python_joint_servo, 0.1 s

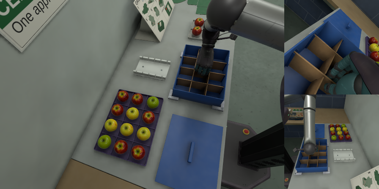R joints 9 80 -46 89 -107 -87 -2, 386 -191 58, 0 4 -100, -9 99 4, 0, tips 15 39 125, 21 55 126, 4 53 125, -13 52 122, -28 51 109. Torso joints 869. Base. Camera 451 376 770, 27 -42 -87, -94 -33 -13
arm.servo_j([0.154, 1.390, -0.811, 1.552, -1.865, -1.519, -0.043])
arm.gripper.move(0.000)
arm.move_thumb(0.015, 0.039, 0.125)
arm.move_index(0.021, 0.055, 0.126)
arm.move_middle(0.004, 0.053, 0.125)
arm.move_ring(-0.013, 0.052, 0.122)
arm.move_little(-0.028, 0.051, 0.109)
torso.move(0.869)
base.move(0.000, 0.000, 0.000)

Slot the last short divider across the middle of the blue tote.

arm.servo_j([0.154, 1.390, -0.810, 1.553, -1.864, -1.517, -0.043])
arm.gripper.move(0.009)
arm.move_thumb(0.015, 0.034, 0.125)
arm.move_index(0.021, 0.061, 0.126)
arm.move_middle(0.004, 0.059, 0.125)
arm.move_ring(-0.013, 0.059, 0.122)
arm.move_little(-0.029, 0.057, 0.109)
